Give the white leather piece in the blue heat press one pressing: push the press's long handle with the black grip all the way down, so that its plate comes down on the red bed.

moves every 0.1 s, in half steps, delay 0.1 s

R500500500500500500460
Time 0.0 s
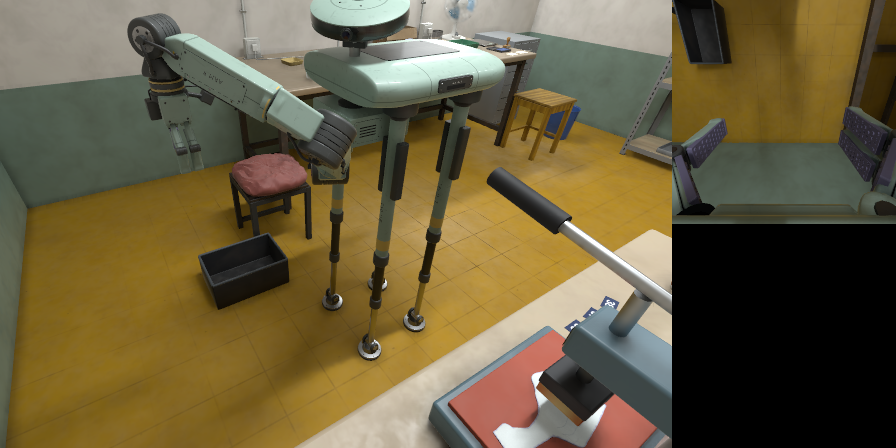C536 R418594436500600500553500415120e497576424

R509500495497496503460
R520498485495492510460
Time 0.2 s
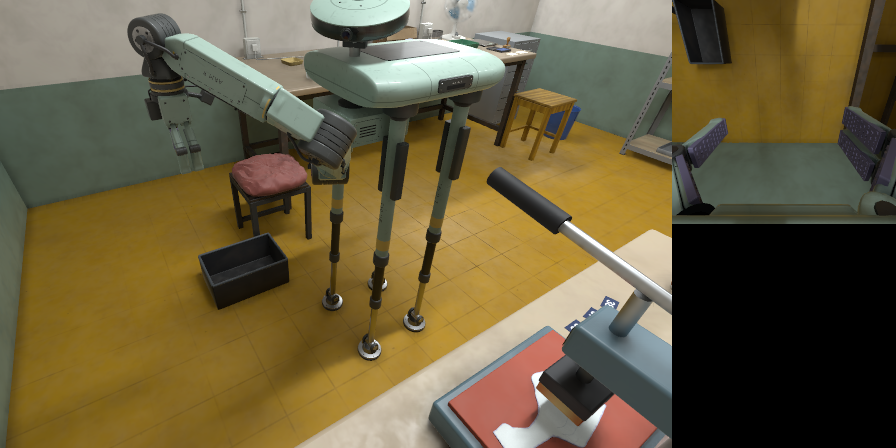C536 R419594435499600499554500416114e498576424

R536496475490486516460e553520489
R546496468487480519464e563536481
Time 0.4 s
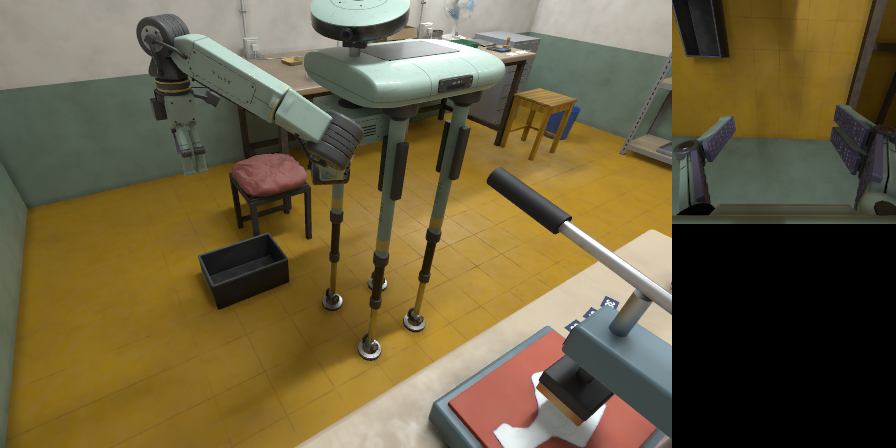C536 R421594433495600497556500417102e501576424

R555494463486476521500e568544482
R564492458486474521500e579540491
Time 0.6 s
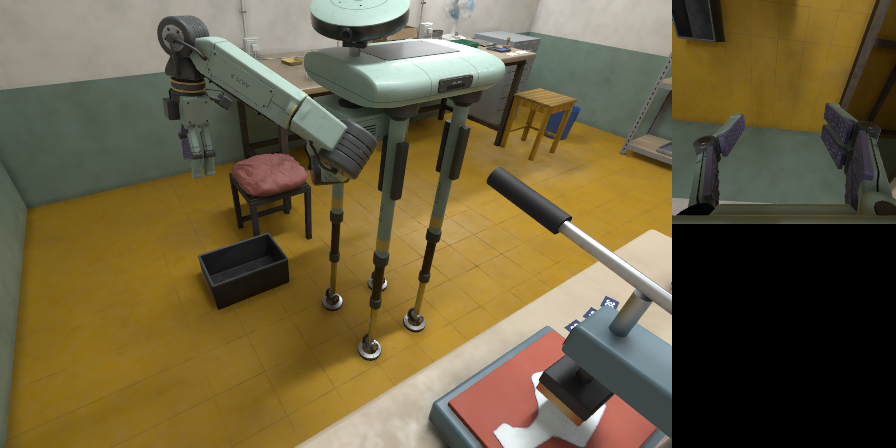C536 R428593429486598489565501424079e511583421

R570490456486474521500
R572488457485472520500
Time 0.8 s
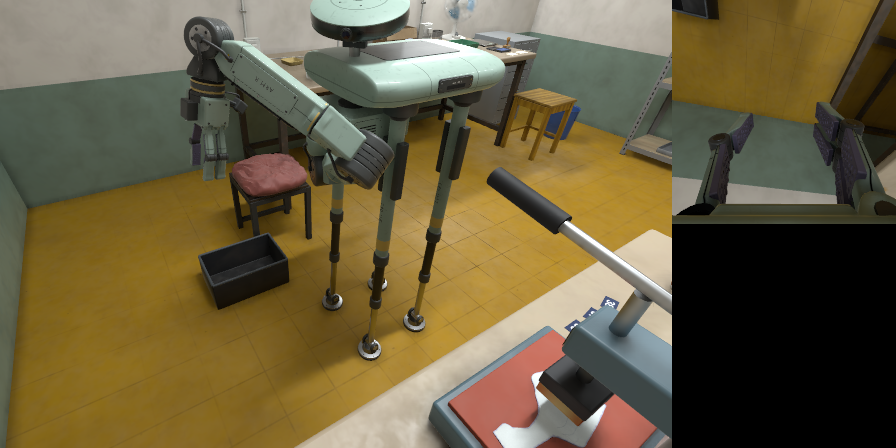C536 R434592425480597484570502429070e516585421

R576486456485470518500
R580484455485468518500e594514536
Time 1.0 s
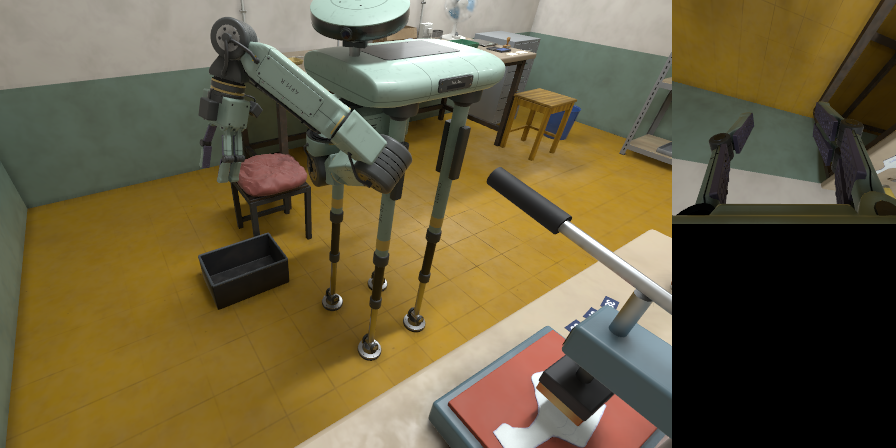C536 R442591420475594477577504436070e526588422

R586482455486468515500e602504555
R590480453486468515500e596502561
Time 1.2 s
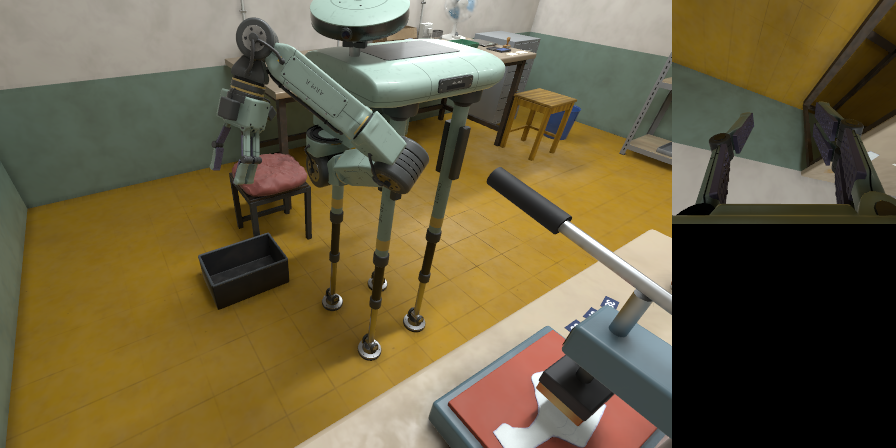C536 R453589414472590466585507448070e541590428

R592478453487466513500e585504560
R594476454487464513500e578502565
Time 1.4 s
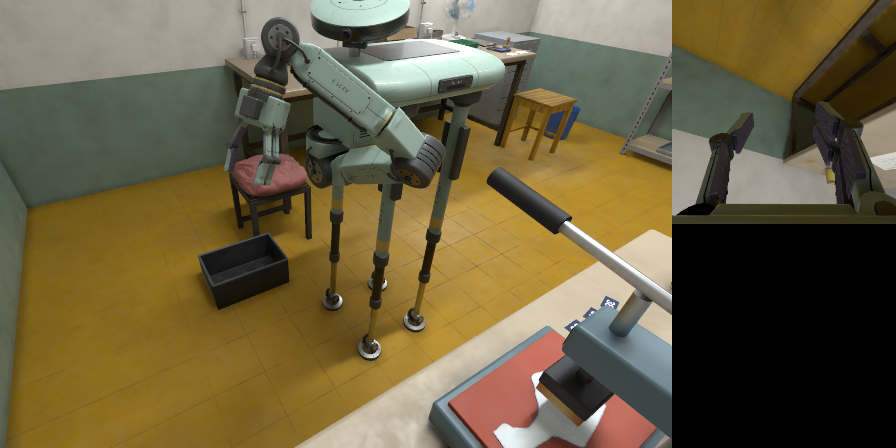C536 R460587411472587461589509455070e546590432

R595474456487464511500e567504562
R599472455489464510500e554508554
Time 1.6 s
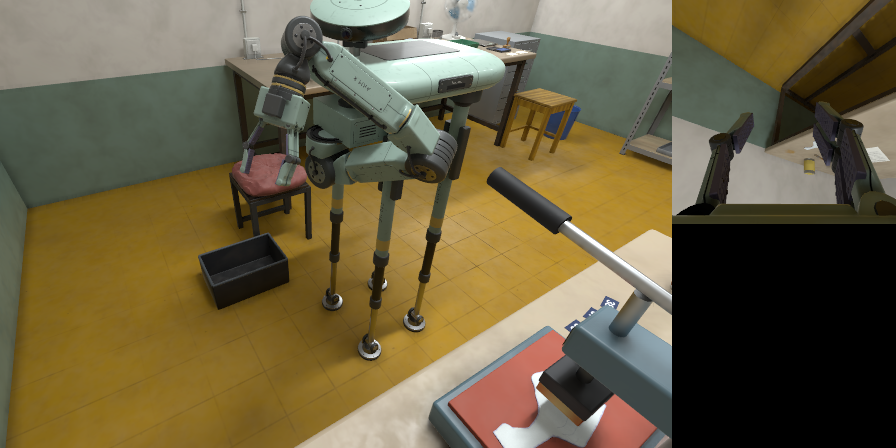C536 R473584405474583451595512470070e558591442

R599472455490464508500
R599470457490464508500
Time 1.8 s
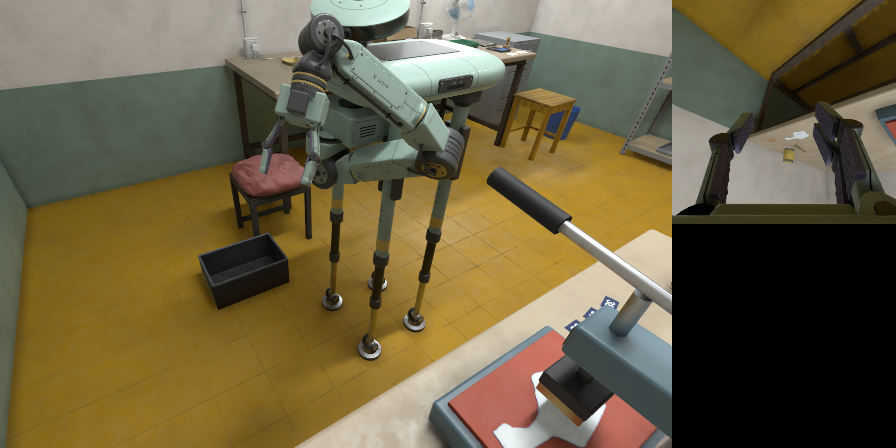C536 R481581401477581446597514480070e561592444

R599466457489464506500
R597466457489464506500e518512517
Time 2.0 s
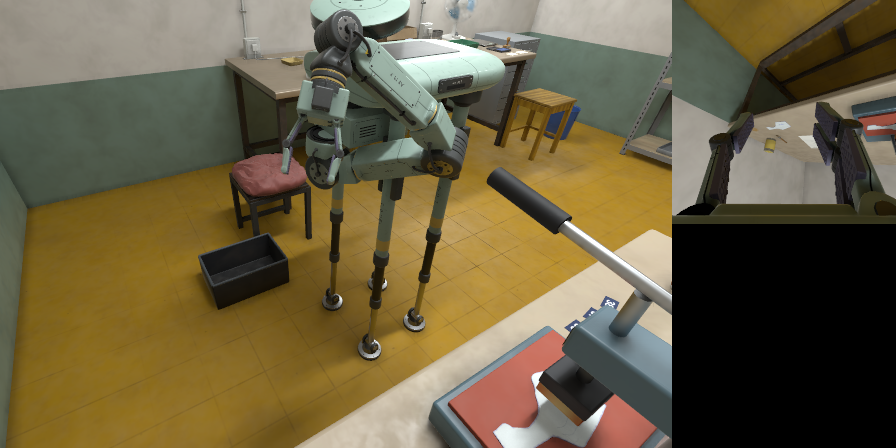C536 R492578396482578441598516492070e565593449

R597464457489462506500e508516499
R597464457491462505500e503512495
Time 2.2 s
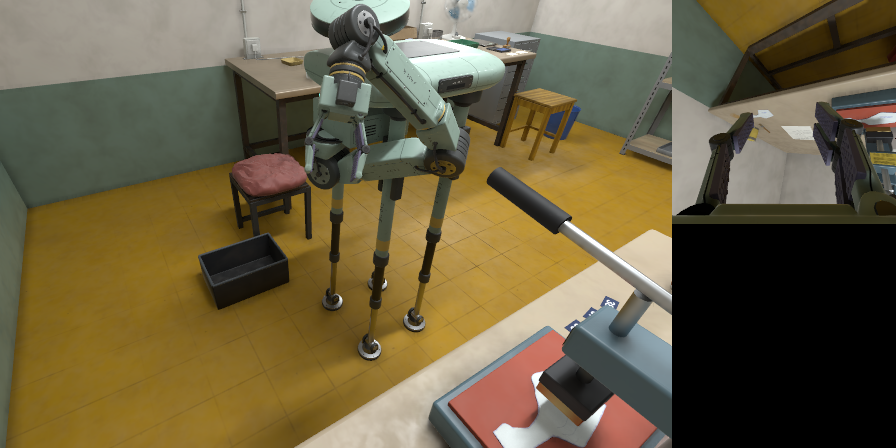C536 R503574392489576436598519505070e567594451

R598462459491462505500e501508496
R596460460489464506500e502506499
